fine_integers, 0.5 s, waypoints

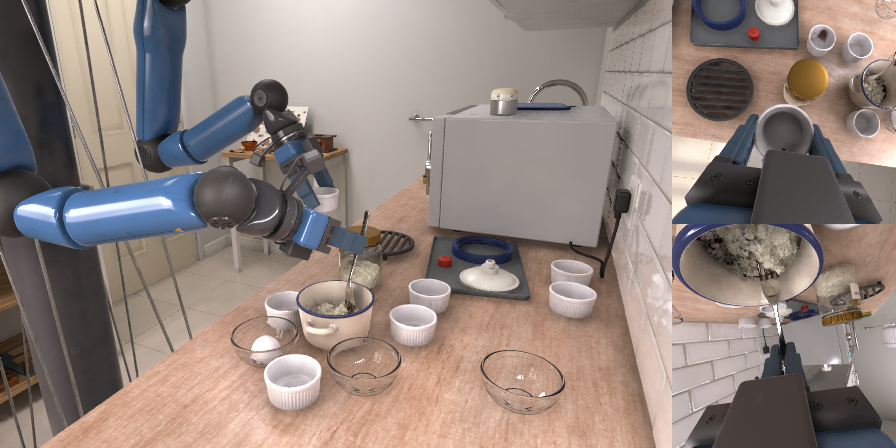R 564 52 145, 45 77 -46, -87 50 -1, 9. L 408 238 154, 50 0 -86, 0 -100 0, 71. Base. Camera 836 -553 391, -43 85 -31, 90 44 -2
56375,5189,14479,-10583,18293,6353,898,40802,23778,15449,30305,86,8173,7092,0,0,0

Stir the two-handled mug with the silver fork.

57719,5042,14766,-10569,18215,6424,47,40298,23722,15691,30289,84,8250,6105,-61,-12,6
